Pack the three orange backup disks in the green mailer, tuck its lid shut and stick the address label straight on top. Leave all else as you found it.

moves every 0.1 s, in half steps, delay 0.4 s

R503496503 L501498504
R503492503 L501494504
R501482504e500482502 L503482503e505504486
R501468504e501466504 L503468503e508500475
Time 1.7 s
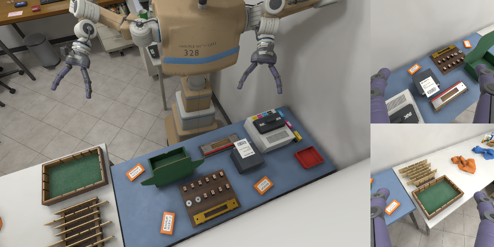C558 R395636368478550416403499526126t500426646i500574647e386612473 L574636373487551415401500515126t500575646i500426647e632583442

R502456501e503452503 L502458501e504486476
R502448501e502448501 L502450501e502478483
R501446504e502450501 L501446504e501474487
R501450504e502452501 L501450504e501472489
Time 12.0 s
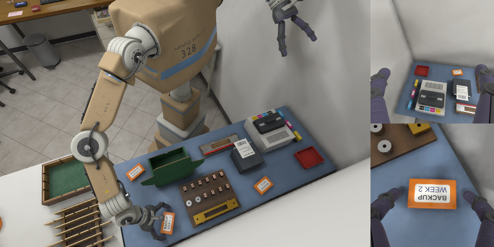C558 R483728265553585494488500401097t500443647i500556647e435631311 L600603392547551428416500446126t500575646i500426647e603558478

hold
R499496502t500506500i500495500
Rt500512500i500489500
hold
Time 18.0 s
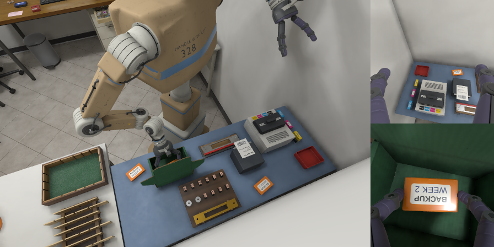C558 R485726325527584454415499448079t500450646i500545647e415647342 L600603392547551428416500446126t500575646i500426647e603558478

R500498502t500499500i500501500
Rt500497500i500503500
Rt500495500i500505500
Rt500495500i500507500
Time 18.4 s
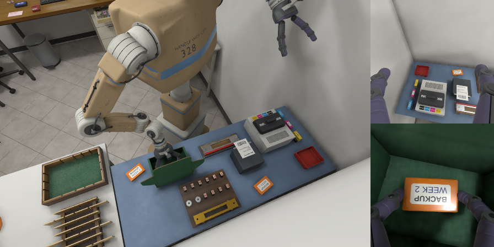C558 R485730325528585454415500448080t500449646i500546647e416648342 L600603392547551428416500446126t500575646i500426647e603558478

Rt500498500
Rt500501500i500503500
hold
hold
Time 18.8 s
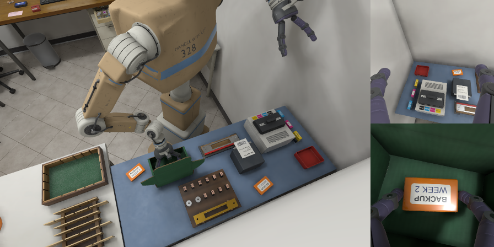C558 R486730325528585454415500448088t500445646i500549647e416648342 L600603392547551428416500446126t500575646i500426647e603558478

hold
R499484502
R499468504
R499444504
R499426504
R499418504
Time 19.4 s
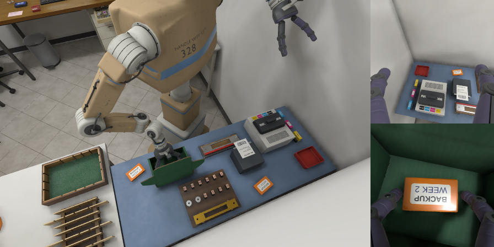C558 R486730325528585454415500448092t500445646i500554647e415647342 L600603392547551428416500446126t500575646i500426647e603558478

R497420505
R497438505e493524553
R497460503e495524561
R498480500e497518544
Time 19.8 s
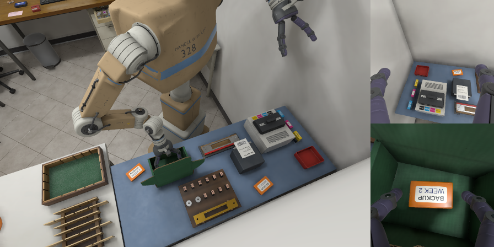C558 R486717325528585455415500448092t500445646i500554647e413645342 L600603392547551428416500446126t500575646i500426647e603558478

R498492500e499510521
Re500504506
hold
hold
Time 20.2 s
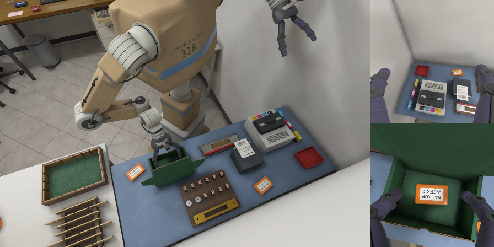C558 R485706326528585455415500448092t500445646i500554647e412649352 L600603392547551428416500446126t500575646i500426647e603558478

B499498495
B498496485
B497493475
B496489465
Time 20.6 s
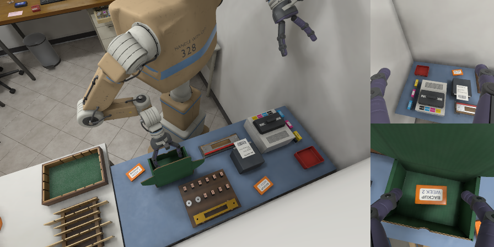C558 R485706326528585455415500448092t500445646i500554647e412649353 L600603392547551428416500446126t500575646i500426647e603558478

B494486455
B493484446
B492482439
B491480433
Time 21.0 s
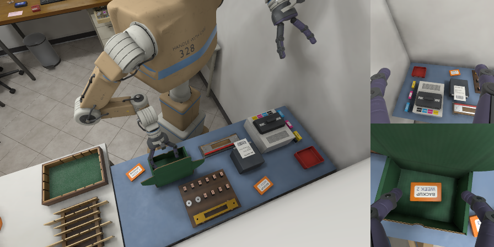C558 R478705326525585453412500452092t500445646i500554647e404649357 L596603386543551425413500450126t500575646i500426647e603558469

B490479428
B490478425
B489476420
B489476420
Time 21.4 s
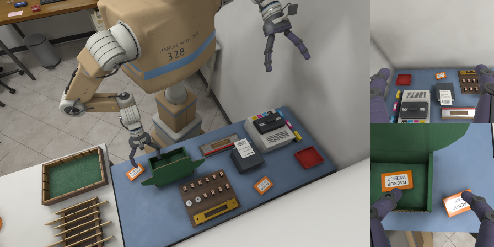C558 R453706326517585449405500468092t500445646i500554647e385649371 L580603365529551419406500466126t500575646i500426647e601558445

B489476420
B489477423
B490478426
B490479429
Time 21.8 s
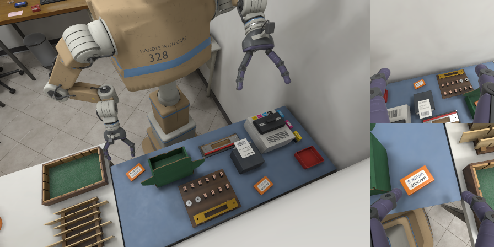C558 R421706334505585447400500491092t500445646i500554647e364649394 L553603343510551415401500488126t500575646i500426647e592558415

B491481436
B493483443
B494486452
B495489461
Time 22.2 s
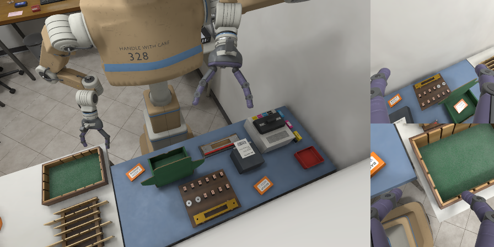C558 R391706349493585447401500514092t500445646i500554647e350649419 L521603327490551415401500511126t500575646i500426647e576558389

B496491471
B498494481
B499497491
hold
